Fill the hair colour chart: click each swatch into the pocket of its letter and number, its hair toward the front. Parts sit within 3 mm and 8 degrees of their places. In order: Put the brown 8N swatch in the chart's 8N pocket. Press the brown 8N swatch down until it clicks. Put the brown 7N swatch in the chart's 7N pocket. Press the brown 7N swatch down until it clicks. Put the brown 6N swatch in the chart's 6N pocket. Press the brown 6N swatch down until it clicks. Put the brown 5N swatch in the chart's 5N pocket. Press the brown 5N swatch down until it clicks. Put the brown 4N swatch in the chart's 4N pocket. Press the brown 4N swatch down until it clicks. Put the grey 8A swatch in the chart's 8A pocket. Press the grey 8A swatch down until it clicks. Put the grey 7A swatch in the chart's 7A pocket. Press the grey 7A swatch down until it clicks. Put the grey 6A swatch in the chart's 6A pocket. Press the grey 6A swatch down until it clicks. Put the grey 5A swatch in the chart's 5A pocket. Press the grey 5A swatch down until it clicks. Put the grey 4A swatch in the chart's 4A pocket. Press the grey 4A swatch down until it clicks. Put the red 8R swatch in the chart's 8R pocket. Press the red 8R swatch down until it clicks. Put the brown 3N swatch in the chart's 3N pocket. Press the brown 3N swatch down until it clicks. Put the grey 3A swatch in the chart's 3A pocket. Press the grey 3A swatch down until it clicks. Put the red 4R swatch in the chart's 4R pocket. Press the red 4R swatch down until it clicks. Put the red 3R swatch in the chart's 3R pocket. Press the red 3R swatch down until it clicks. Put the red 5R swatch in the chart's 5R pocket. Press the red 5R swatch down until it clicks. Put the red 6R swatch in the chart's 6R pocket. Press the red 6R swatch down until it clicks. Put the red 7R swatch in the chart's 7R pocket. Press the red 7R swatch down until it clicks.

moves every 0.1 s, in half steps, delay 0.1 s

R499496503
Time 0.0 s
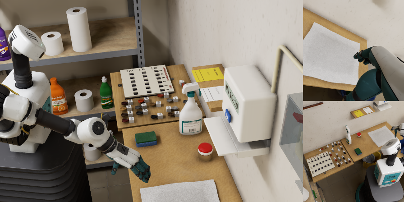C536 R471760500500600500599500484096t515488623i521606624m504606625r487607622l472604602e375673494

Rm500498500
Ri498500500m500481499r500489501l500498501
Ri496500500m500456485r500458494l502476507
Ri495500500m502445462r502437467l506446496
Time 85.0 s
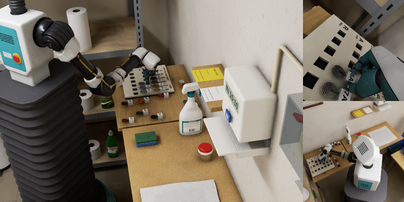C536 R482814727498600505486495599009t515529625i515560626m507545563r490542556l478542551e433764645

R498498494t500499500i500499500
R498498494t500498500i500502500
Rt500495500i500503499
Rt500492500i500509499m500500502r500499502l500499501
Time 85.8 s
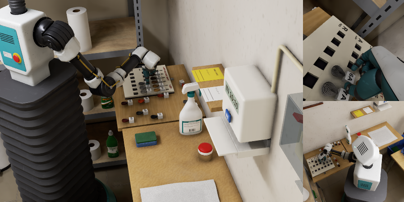C536 R482810726498600505486495599022t515521624i515571625m507544568r490541561l478540555e434764644

R491484539t499500500i500498500m500500505r500500502l500500503
R490504536t500505500m500500502r500500502l500500502
R494514517499500498500t500507500m499500502r500500502
R497528499r500500502
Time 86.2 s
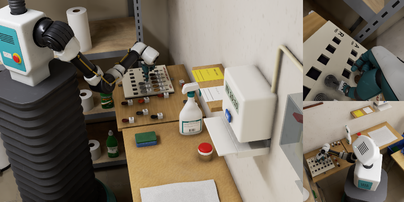C536 R481810732499600504486496599020t515522624i515569625m507544572r490541564l478540559e432763650

R497534492m500500502r500500502
R496534489m500500501
Rt497501500
hold
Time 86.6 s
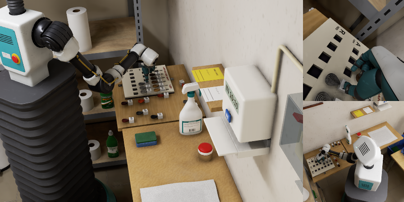C536 R481811731500600504486496599015t516526623i515569625m506544574r490541565l478540559e432763650

R496530500
Rt497498501
R494518500t496494501i499503500
R495496504t496493502
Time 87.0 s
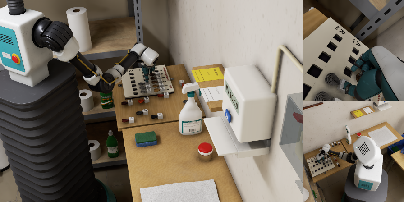C536 R481811731500600503486497599016t516526623i515570625m506543574r490541565l478540559e432763651

R504484499t497492502
R520478484503500497500i500501500
R541480461504500492500t501500500
R563486439504500488500t502502499
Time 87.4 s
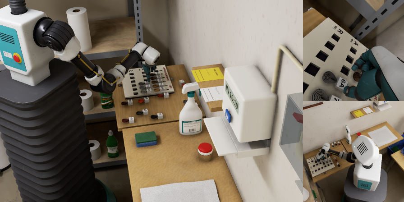C536 R486809729501600504486496599025t513518625i515572625m506544574r490541565l478540559e435763647

R579494426503500484500
R586496421503500484500
R585498424503500484500t500501500
R584496427503500484500
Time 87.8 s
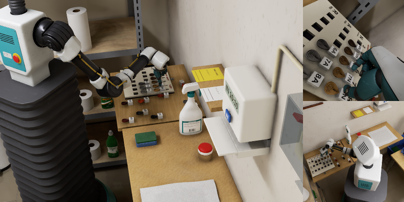C536 R503808714512599506485495599023t515521624i515572625m506544574r490541565l478540559e444759634

R583498425501500485500
R583496425501500485500
R584496422503500484500
R585496424503500484500
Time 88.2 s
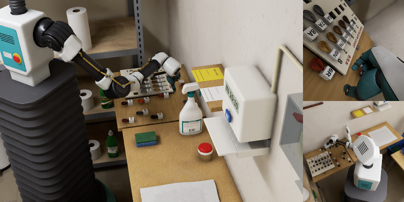C536 R521808698523597508484496599022t515521624i515572625m506544574r490541565l478540559e453753624

R583500425503500484500
R580502428501500485500
R564506442501500487500
R533512469
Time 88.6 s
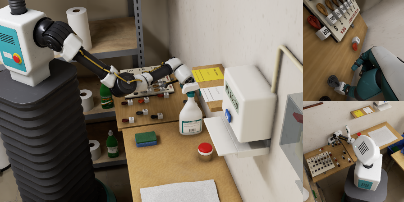C536 R538809684532594509484496599022t515521624i515572625m506544574r490541565l478540559e460746621

R507512489
hold
R496498501
hold
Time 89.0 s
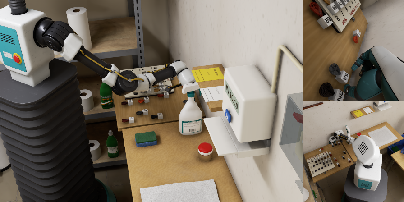C536 R540811683533594509484496599022t515521624i515572625m506544574r490541565l478540559e460746621

hold
R496510500t500505500i500496500
R496522501500502500500
R496524501t500505500
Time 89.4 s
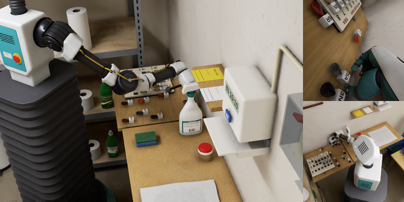C536 R539814683533594509484496599017t515525624i515570625m506544574r490541565l478540559e460746623

R496514501t500505500i500496500
R496506500t500504500i500496500
Rt500504500i500496500
Rt500504500i500496500
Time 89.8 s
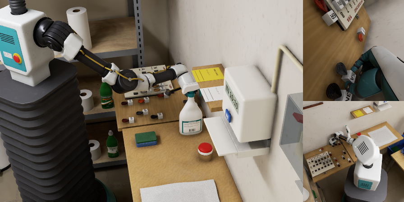C536 R539817683533594509485496599010t515530624i515566625m506543574r490541565l478540559e460747625

R496492500t500504500i500496500
R496478500t500501500i500499500
R494462502t501506498i501494498m500500499
R478450516t501511496i502489496m500500497r500500497l501500498
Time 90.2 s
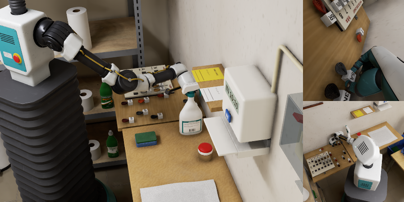C536 R539813683533594509485496599008t515531625i515565625m506544574r490541565l478540559e460747623

R459450534t501514495i502487496
R433464555m500500497r500500497l501501497
R418480573m500500497r500500497
R410492580i501487496m500500497l501500498
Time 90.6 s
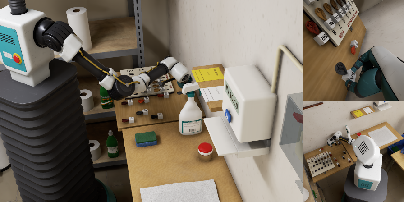C536 R528806693533594509485496599007t515532624i516564625m506544570r490541562l479540556e454752619

R411496582m500500497r500500497l500500498
R408498581
R410498580m500500497r500501497l500500498
R408498581500498500500
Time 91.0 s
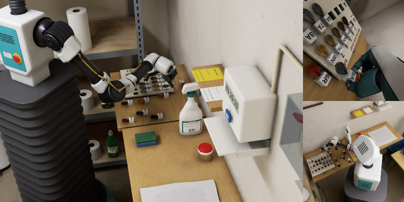C536 R510806709533594509485496599007t515532624i515564625m506544567r490541559l479540554e442761627

R411496582m500500497r500501498l500501498
R409496582
R409496582
R409502582m500501498r500501499l500501499
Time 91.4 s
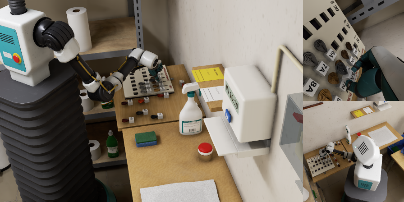C536 R492806726533594509484496599007t515532624i515564625m506544564r490542557l478541552e428767641

R416508573
R443518549
R474522522
R495518504
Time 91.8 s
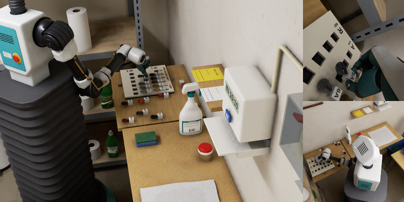C536 R480810737533594509484496599007t515532624i515564625m506545562r490542556l478542551e417768651

R497506499
hold
hold
hold
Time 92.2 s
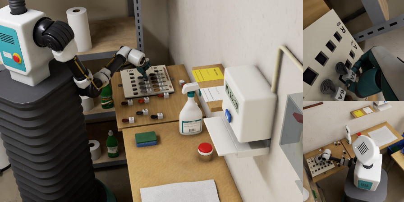C536 R480811736533594509484496599007t515532624i515564625m506545562r490542556l478542551e417768651

hold
R499504498501502502500
R501512497502504506500
R501516497
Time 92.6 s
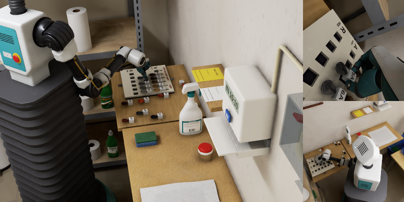C536 R480812736532594509485495599007t515532624i515564625m506545562r490542556l478542551e417768650

R499512498
hold
hold
hold
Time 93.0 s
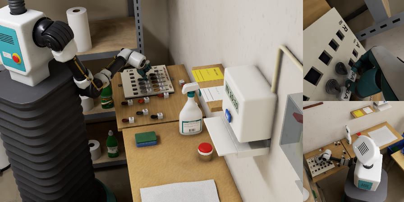C536 R480814736531595510486495599007t515532624i515564625m506545562r490542556l478542551e418768650

hold
Rt501510498i502491498
Rt500503499i500497499
Rt500499500i500501500
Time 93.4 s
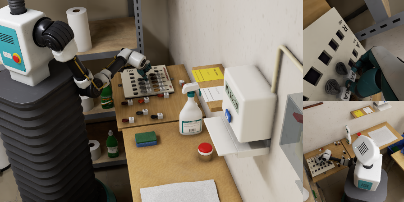C536 R480814736531595509486495599008t515532624i515564625m506545562r490542556l478542551e418768650

Rt500497500i500503500
Rt500496500i500503500
R498494501
R500474500500500504500i500500499
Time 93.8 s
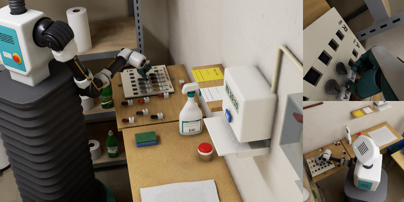C536 R480814736531595509486495599012t515530624i515568625m506545562r490542556l478542551e418768650

R500456504499500509500i500499500
R498462522497498516500t500497500m500499503r500499502l500499501
R495486538494498524500i500501501m500499507r500499504l501498505
R498502535493498528500t501497500i500502500m500499509l500499503
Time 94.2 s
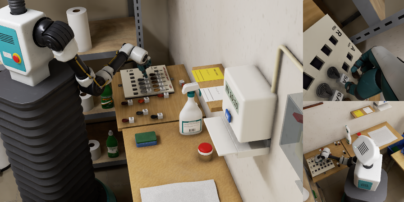C536 R480809740521598508486495599014t514526624i515567625m506544565r490541558l478541553e422765655

R500512517495498527500i500502500m500500507r500499506l501498504
R499526498498498518500m500500505r500499505l501498503
R497536491500500506500r500499505
R493536488t499500501r500500502l500500502
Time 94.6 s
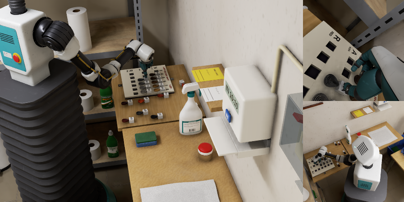C536 R480811742508599506485495599015t516526623i515569625m506543573r490540565l479538558e428761659

Rt498498502
Rt499496502
Rt500494503l500500501
Rt500493503
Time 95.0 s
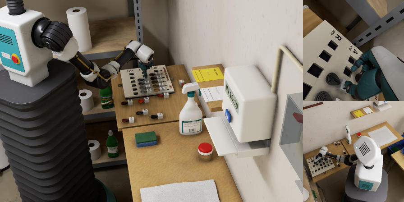C536 R480811741509599506486496599013t515528623i515569625m506543573r490540565l478539559e428761659

R496520500t500489503i500503501m500500501r500500501
R496500501t500488502i500503500
R498486494t500487502
R498480477503498501500t501488501
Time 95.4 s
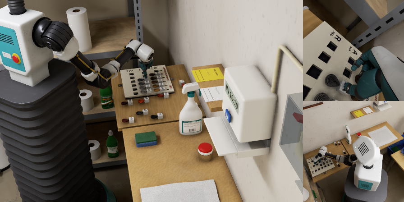C536 R480810742508600505486497599024t515519625i515572625m506543574r490540566l478539559e428762658

R497480450503496501500t500498499
R496488419501496502500t500504499
R497494394499496503500t500506499
R498496390500494504500
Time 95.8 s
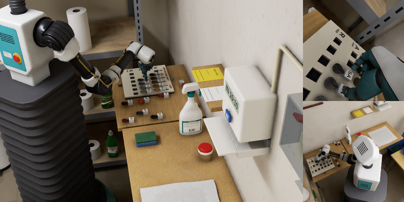C536 R480808727506600505483496599024t515519625i515572625m506543574r490540566l478539559e429766644

R499498392500494504500
R499498394500494504500
R497498394499494503500
R497498394499494503500
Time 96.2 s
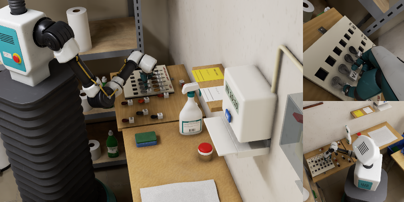C536 R480808705504600505479496598022t515521625i515572625m506543574r490540566l478539559e435765619

R497498393500496504500
R499498392500496504500
R499498394498494505500
R500498400
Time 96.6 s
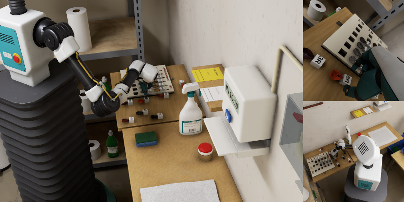C536 R480808683501600505476496597022t515521625i515572625m506543574r490540566l478539559e444751592

R499498409499496503500
R498500413499496503500
R500506436499496503500
R501514463
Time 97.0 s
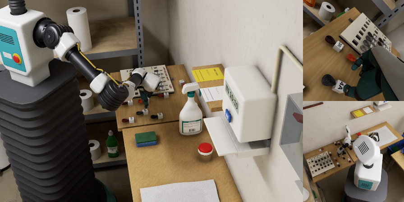C536 R479809666499600504473496596022t515521625i515572625m506543574r490540566l478539559e455727578

R500516487
hold
R499500503
hold
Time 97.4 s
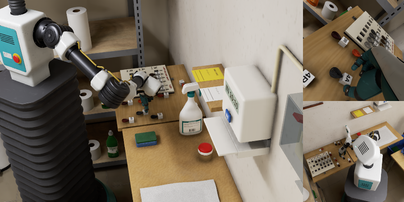C536 R480811664499600504473496596022t515521625i515572625m506543574r490540566l478539559e454728577

hold
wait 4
R500512504t500505500i500496500
R500526504
R499526503t500505500
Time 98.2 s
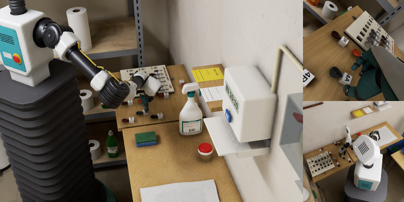C536 R480813664499600504473496596019t515523625i515571625m506543574r490540566l478539559e452732578

R497516503t500505500i500496500
R499506503500498500500t500505500
Rt500505500i500496500
Rt500505500i500496500
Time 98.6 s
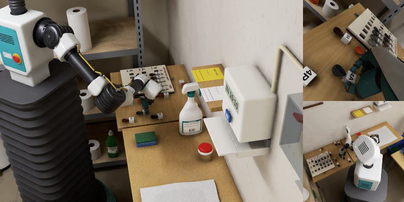C536 R480816664499600504472496596011t515529625i515566625m507543574r490540566l478539559e450736579

R498494501t500505500i500496500
R498480501t500502499i500498499
R498464507t500507498i501493498m500500498r500500498l501501499
R498452535500502500500t501512495i502488496m500500497r500500497l501500497
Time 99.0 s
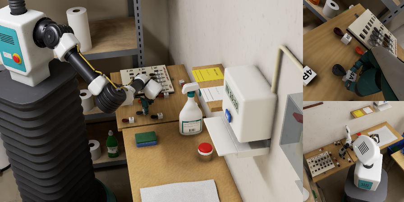C536 R480814664499600504472496596008t515531625i515565625m507543574r490540566l478539559e452731578

R497450563500504500500t501514495i502487496m500500497
R499466584500504500500t501514496i502487496m500500497r500500497l501500497
R500482592500504500500m500500497r500500497
R498494599500504500500m500500497l501501498
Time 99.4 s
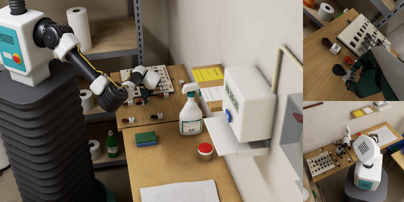C536 R480807676499600504474496597007t515532624i516564625m507543570r490540562l479539556e448744587

R497496603500506500500m500500497r500500497l500500498
R498498610500506500500
R498498611500506500500m500500497r499500497l500500498
R499498613499504498500
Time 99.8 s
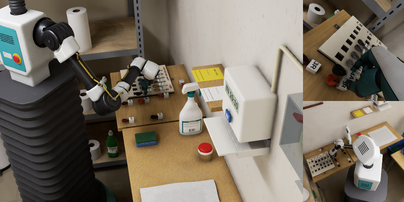C536 R480806697498600504478495597007t515532624i516564625m507543567r491540559l479539554e439762613

R498496611499504498500m500500497r500501498l500501498
R496496612499506498500
R498496610
R498496611502506499500m500501499r499501499l500501499
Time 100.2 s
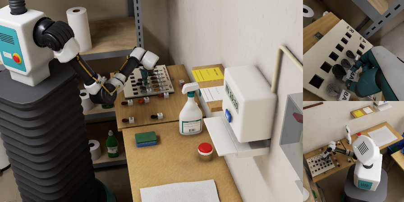C536 R479806720499600504482496598007t515532624i516564625m507543564r491541557l479540552e433765640

R498498610502506499500
R497504603501506497500
R498510588499504498500t502513496m500501499r500502499l500501500
R498518554
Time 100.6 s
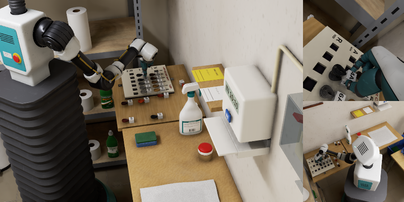C536 R479808742499600504485496599007t515532624i516564625m507544563r490541556l478541551e431759661

R497520520
R496514501
hold
hold
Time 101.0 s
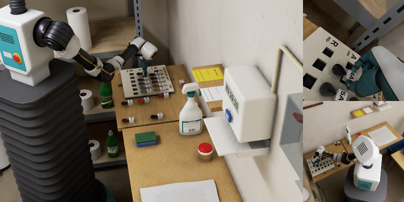C536 R479811747499600504485496599007t516532624i516564625m507545562r490543556l478542551e431757664

hold
hold
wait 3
R497496497
hold
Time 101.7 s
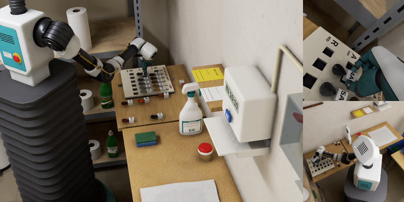C536 R479811747499600504485496599007t516532624i516564625m507545562r490543556l478542551e431757664

hold
hold
R499502498504504499500
R499508496506506500500
R498512494
